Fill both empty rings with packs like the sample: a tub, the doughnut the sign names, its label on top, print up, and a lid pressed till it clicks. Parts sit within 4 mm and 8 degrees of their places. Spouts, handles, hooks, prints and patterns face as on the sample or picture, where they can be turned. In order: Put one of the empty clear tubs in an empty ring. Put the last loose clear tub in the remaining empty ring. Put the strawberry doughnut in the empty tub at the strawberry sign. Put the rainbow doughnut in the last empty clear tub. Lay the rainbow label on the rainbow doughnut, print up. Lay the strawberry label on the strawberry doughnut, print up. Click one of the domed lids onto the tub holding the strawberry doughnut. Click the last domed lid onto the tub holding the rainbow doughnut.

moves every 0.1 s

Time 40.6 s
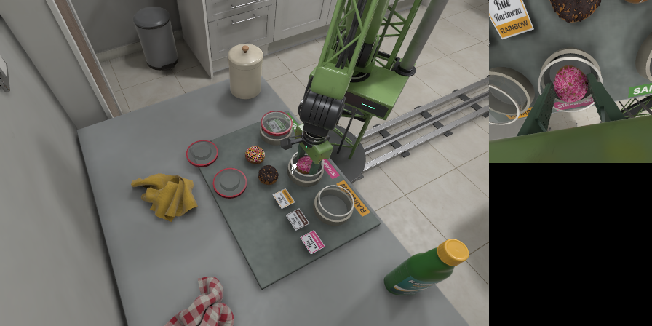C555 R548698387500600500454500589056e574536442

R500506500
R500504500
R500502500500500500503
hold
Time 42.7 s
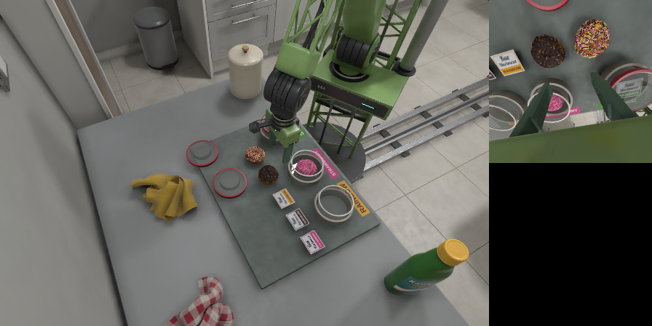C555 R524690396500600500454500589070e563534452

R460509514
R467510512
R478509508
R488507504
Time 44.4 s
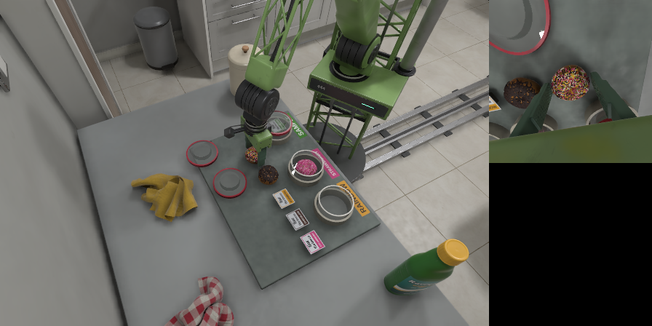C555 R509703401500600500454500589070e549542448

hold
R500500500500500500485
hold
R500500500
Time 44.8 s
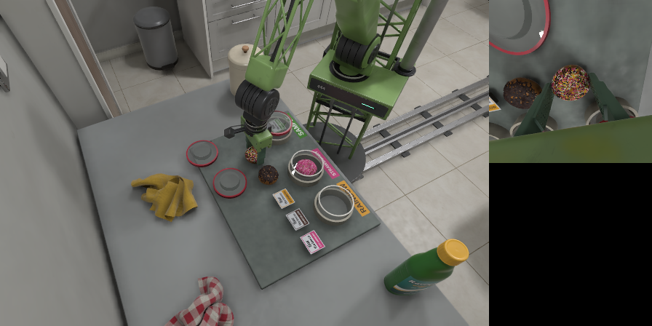C555 R509703401500600500454500589061e549542448

hold
hold
hold
hold
hold
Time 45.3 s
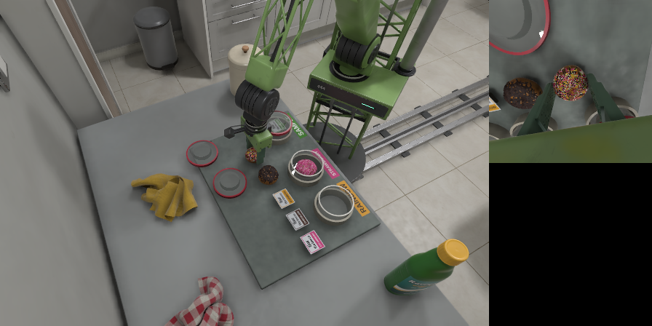C555 R509703401500600500454500589056e549542448

R500494500
R502486499
R507476495
R513470489
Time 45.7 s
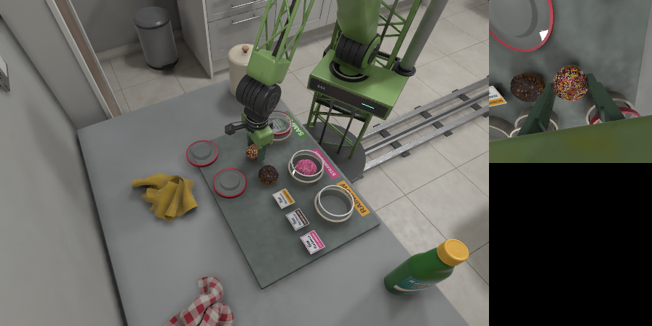C555 R510697400500600500454500589055e553539450

R523471481
R532478474
R537487468
R540494467
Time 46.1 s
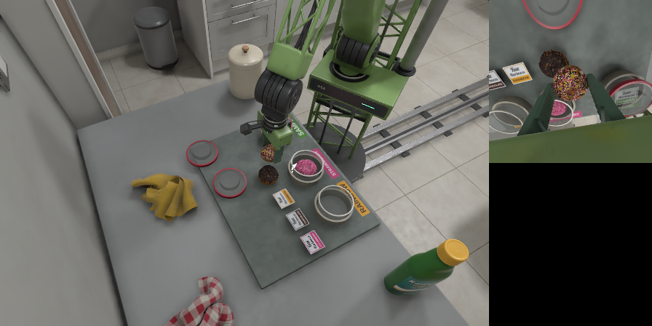C555 R523687390500600500454500589055e564535450

R541498466
R541498466
R541498466
R541498466
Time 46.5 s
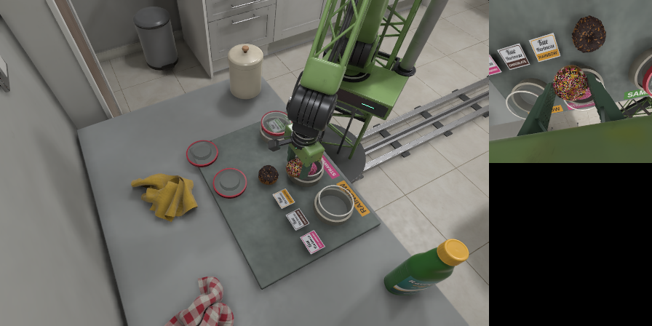C555 R540686375500600500454499589055e574536443

R541499465
R541499467
R538501469
R533503473
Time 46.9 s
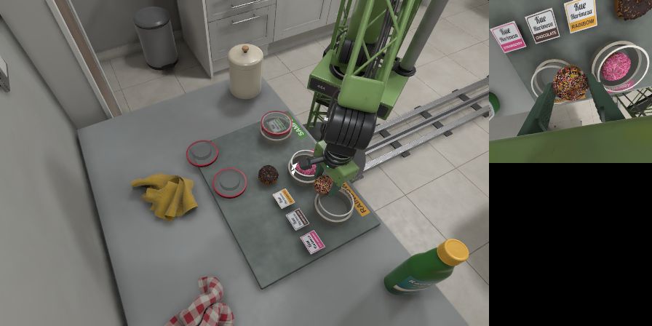C555 R558686361499600500454499589055e583538435

R522506481
R513506489
R505503496
hold
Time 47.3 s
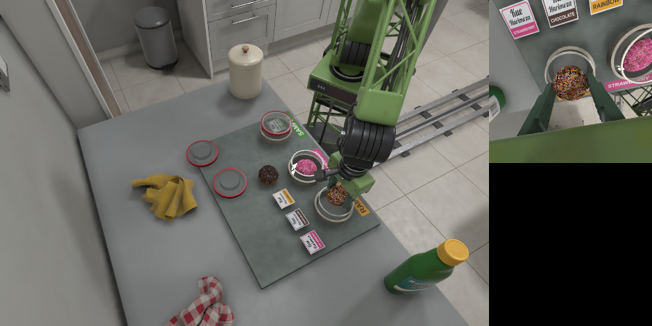C555 R564688355500600500454500589055e586540430

hold
R500509500
R501517499
R500519499
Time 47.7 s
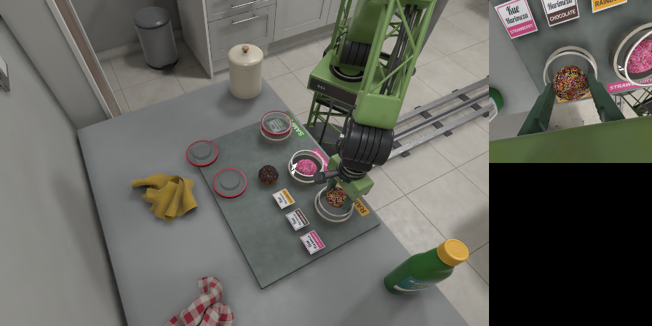C555 R565692355500600500454500589055e586542428

R500516500
R500513500
R500511500
R500508501
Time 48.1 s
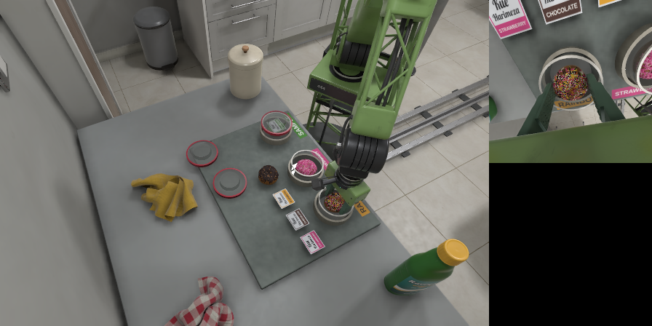C555 R565698355500600500454500589055e585545424

R500506500
R500504499
R500502500500500500503
hold
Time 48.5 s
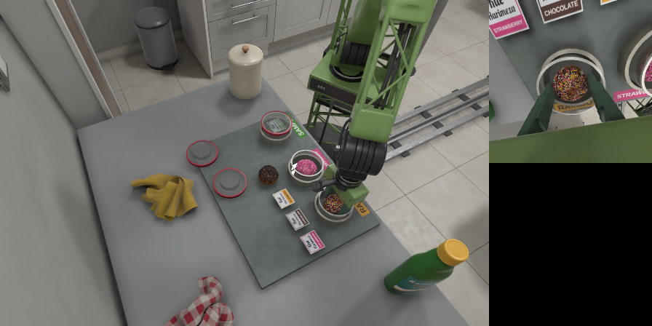C555 R564700355500600500454500589055e584545423

hold
hold
hold
hold
R500495500
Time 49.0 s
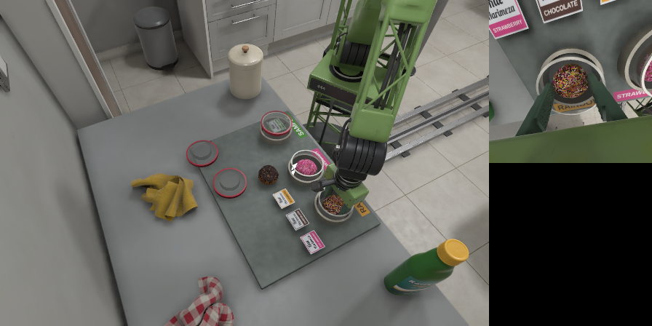C555 R565700355500600500454500589058e584545423

R500489500
R500484500
R499483500
R493482501
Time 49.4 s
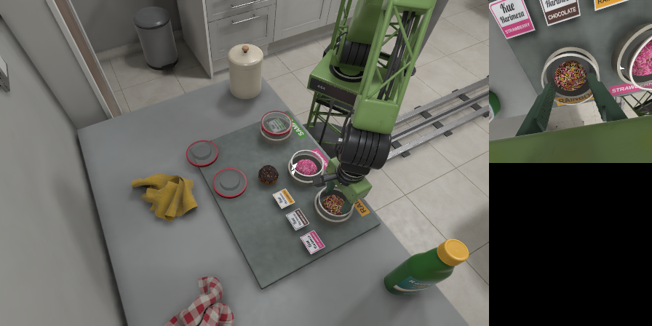C555 R564693355500600500454500589058e585543427

R484483503
R470490506
R457498508
R449505508
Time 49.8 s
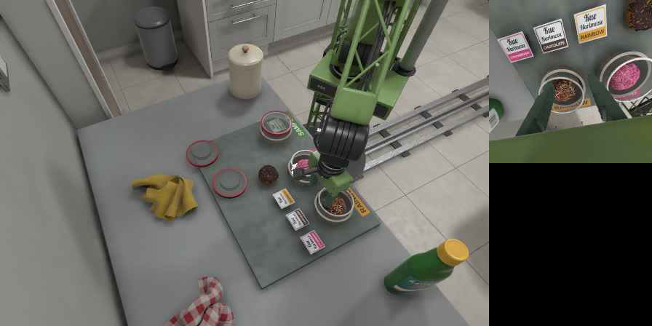C555 R549690357500600500454500589058e579541431

R448509509
R453514509
R460518508500501500500
R475518504
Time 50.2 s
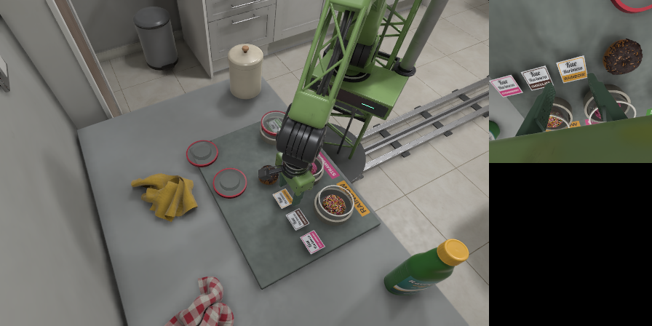C555 R531696361501600500455500589058e566546430

R488514502
R497508501
hold
hold
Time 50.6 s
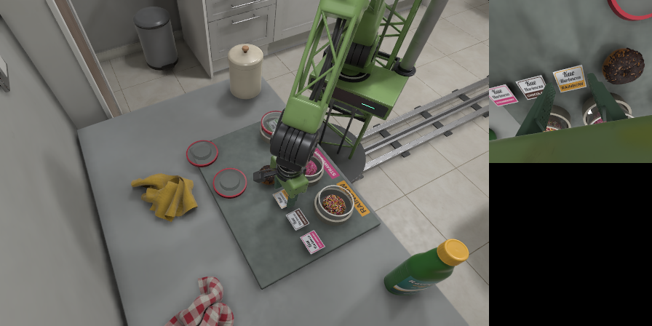C555 R529699361500600500455500589058e563548428

hold
R500506500
R499512500
R499512500
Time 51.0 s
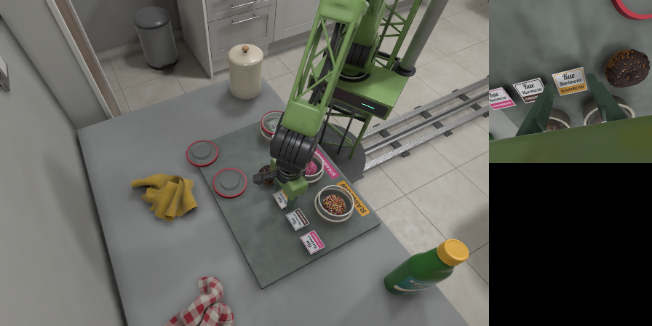C555 R529702361500600500455500589058e563549426

R500508500
R501505500
hold
R500501500
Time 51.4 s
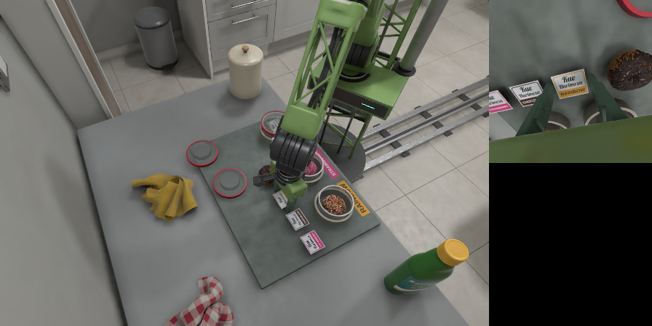C555 R529704361500600500455500589058e562550425

R500500500500499500494
hold
hold
hold
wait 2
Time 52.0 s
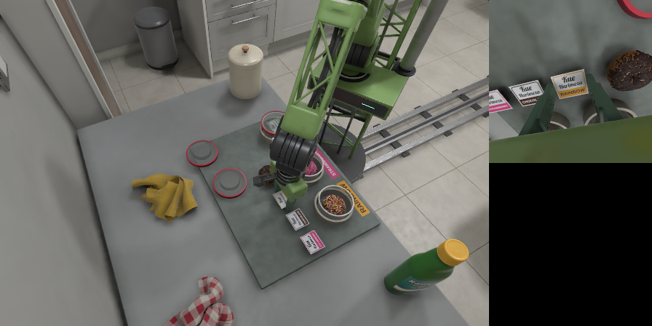C555 R529704361500600500454500589053e562550425

R501494500
R503487500
R510479498
R519476496
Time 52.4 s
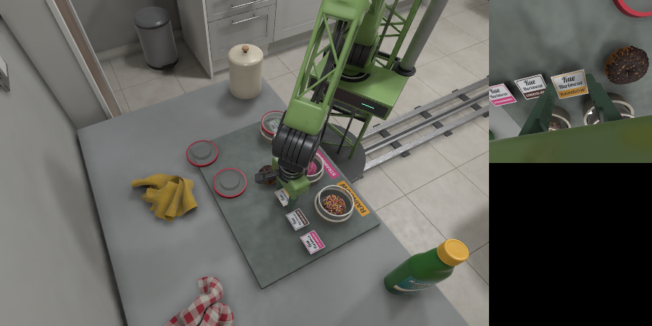C555 R531699361500600500454500589053e565548428

R531476494
R540479493
R547484491
R550489491
